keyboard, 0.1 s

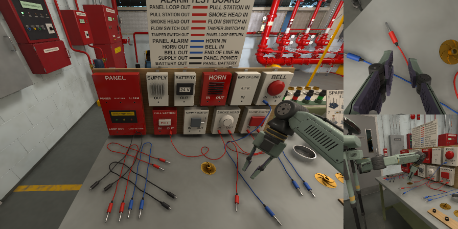R 299 460 341, -39 89 -24, -64 -8 77, 24. Base. Camera 568, 0 53 85, 100 0 0

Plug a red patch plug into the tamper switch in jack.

> a13 f11 s13 q8 l2
